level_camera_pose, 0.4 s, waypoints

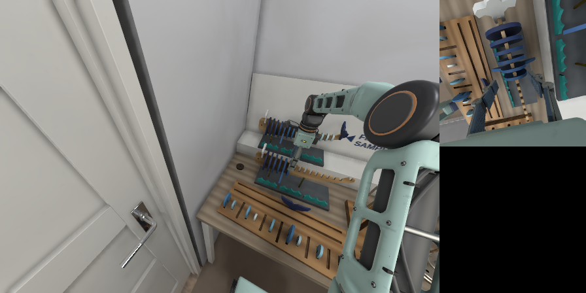R 341 512 505, 0 100 2, 45 -1 89, 80. Base. Camera 698, 0 64 76, 100 0 0
R585628376500600502545499589080 B500500500

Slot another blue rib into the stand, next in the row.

R580626355500600501545499589080
